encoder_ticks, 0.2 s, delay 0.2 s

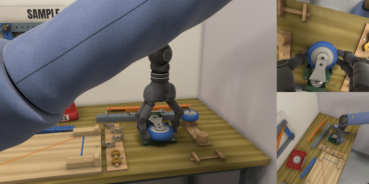R joints 22 124 -35 123 -66 21 21, 394 -705 54, -1 0 -100, 0 100 0, 84, tips 0 -56 176, 15 51 178, -15 50 178. Torso joints 467. Base. Camera -316 -415 434, 91 -28 -30, -30 -96 -2
2303,3460,1655,3446,1296,2292,2284,84,0,-56,176,15,51,178,-15,50,178,467,0,0,2048

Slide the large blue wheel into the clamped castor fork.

2280,3447,1681,3430,1289,2292,2285,69,0,-34,174,15,33,176,-15,33,176,467,0,0,2048
